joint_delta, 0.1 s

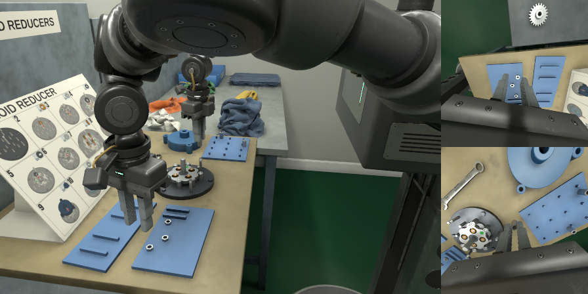R joints 110 11 -121 98 -61 16 15, 527 -111 936, 0 0 -100, -34 -94 0, 13. L joints 117 40 -126 105 -67 15 45, 520 331 967, 0 0 -100, 96 -28 0, 26. Torso joints 721. Base. Camera 300 713 1306, 17 -89 -43, -98 -19 0

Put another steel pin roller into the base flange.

R483411504379494543483494 L499501500500501500499500 B500500500
